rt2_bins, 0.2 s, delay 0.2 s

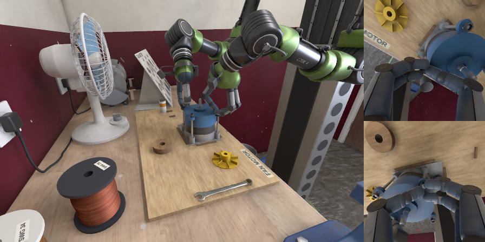R 543 40 108, 0 4 -100, -18 -98 -4, 0, tips 0 -9 129, 12 9 131, -12 4 129. L 469 135 107, 5 -8 -100, 52 -85 9, 0, tips 0 10 128, 12 -1 130, -12 -8 131. Base. Camera 721 562 322, -27 -86 -44, -95 32 -3

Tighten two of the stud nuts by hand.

0 127 127 128 127 130 191 255 128 123 129 128 132 129 128 129 128 128 130 128 127 129 190 255 128 131 129 128 127 127 128 124 130 128 128 128
